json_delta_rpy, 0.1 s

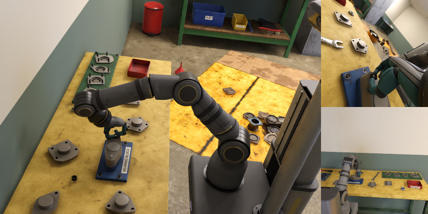R 459 -52 66, -3 -2 -100, -87 -50 4, 5, tips 15 26 90, 15 51 91, 5 36 61. Base. Camera 355 809 836, -4 -81 -58, -99 -3 11

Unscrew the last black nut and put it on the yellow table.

{"arm": {"position": {"x": -0.4, "y": 0.0, "z": 0.1}, "rotation": {"roll": 0.0, "pitch": 0.0, "yaw": 5.7}, "grip": 0.00, "thumb": {"thumb_x": 0.6, "thumb_y": 1.0, "thumb_z": -0.8}, "middle": {"middle_x": 0.1, "middle_y": 0.0, "middle_z": -1.4}}}
